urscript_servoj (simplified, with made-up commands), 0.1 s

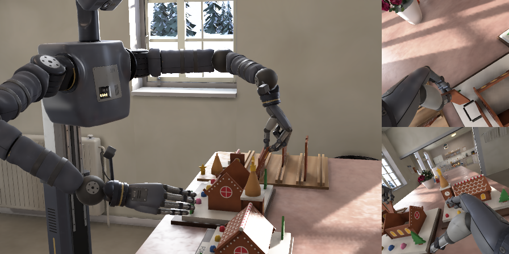R joints 56 70 -92 96 -143 -22 -86, 533 -235 1024, 13 89 -44, 98 -4 20, 96, tips 15 -12 123, 21 106 124, 4 106 125, -13 107 122, -28 104 102. L joints 91 38 -99 78 85 -67 58, 626 194 1070, -33 -23 -92, -91 -19 37, 1, tips 15 -37 124, 24 -51 126, 7 -54 125, -10 -43 56, -22 -42 51. Torso joints 823. Base. Camera 1211 -1238 1480, -51 83 -22, 85 52 -2
right: servoj([0.9704, 1.2239, -1.6068, 1.6817, -2.4921, -0.3895, -1.4990])
right: rq_move(0)
right: set_thumb([0.015, -0.012, 0.123])
right: set_index([0.021, 0.106, 0.124])
right: set_middle([0.004, 0.106, 0.125])
right: set_ring([-0.013, 0.107, 0.122])
right: set_little([-0.028, 0.104, 0.102])
left: servoj([1.5957, 0.6670, -1.7288, 1.3637, 1.4801, -1.1715, 1.0125])
left: rq_move(252)
left: set_thumb([0.015, -0.037, 0.124])
left: set_index([0.024, -0.051, 0.126])
left: set_middle([0.007, -0.054, 0.125])
left: set_ring([-0.010, -0.043, 0.056])
left: set_little([-0.022, -0.042, 0.051])
set_torso([0.823])
set_base([0.000, 0.000, 0.0000])

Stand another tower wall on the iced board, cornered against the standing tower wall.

right: servoj([0.9700, 1.2236, -1.6070, 1.6808, -2.4923, -0.3904, -1.4988])
left: servoj([1.5971, 0.6659, -1.7331, 1.3710, 1.4716, -1.1833, 1.0660])
left: rq_move(255)
left: set_thumb([0.019, -0.053, 0.119])
left: set_index([0.021, -0.042, 0.121])
left: set_middle([0.006, -0.047, 0.121])
left: set_little([-0.021, -0.042, 0.051])
set_base([0.000, 0.000, 0.0002])
